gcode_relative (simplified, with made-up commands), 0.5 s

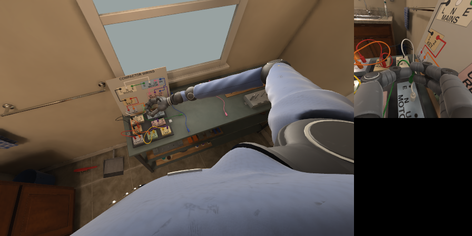R 711 4 958, 23 88 -41, 97 -25 0, 0, tips 0 -13 160, 15 2 160, -15 11 161. Base. Head -19 58. Camera 122 -30 1734, 49 -17 -85, -33 -94 0

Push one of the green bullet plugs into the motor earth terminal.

G91 G1 X4.4 Y0.2 Z-5.6 A0.2 B0.2 C-0.3 S0.0
M100 (thumb) 0.0 -7.0 6.0
M100 (index) 0.0 5.0 5.0
M100 (middle) 0.0 5.7 3.9
